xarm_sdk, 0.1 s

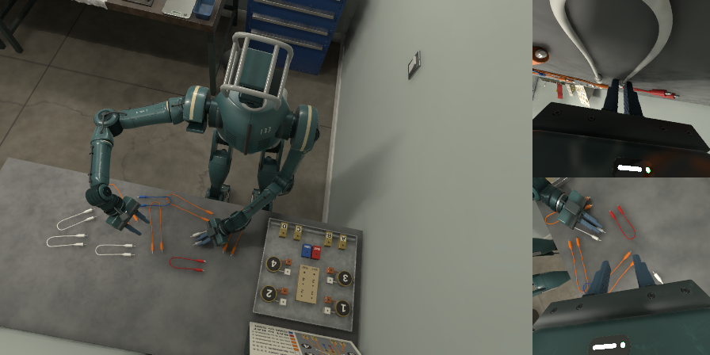R 502 -333 987, 20 54 -82, 94 -35 0, 40. L 484 -133 795, 41 -71 -57, 87 50 0, 11. Base. Camera 787 18 2203, -42 6 -91, -12 99 12
right.set_servo_cartesian([501.6, -333.0, 986.7, 179.8, -35.0, 69.9])
right.set_gripper_position(309)
left.set_servo_cartesian([484.3, -133.4, 795.1, -180.0, 55.1, 120.0])
left.set_gripper_position(82)
base.move(0.0, 0.0, 0.0)

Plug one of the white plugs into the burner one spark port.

right.set_servo_cartesian([501.5, -333.1, 986.9, 179.8, -35.0, 69.9])
left.set_servo_cartesian([483.7, -134.2, 799.1, -180.0, 55.1, 120.0])
left.set_gripper_position(0)
base.move(-0.2, 0.0, 0.0)
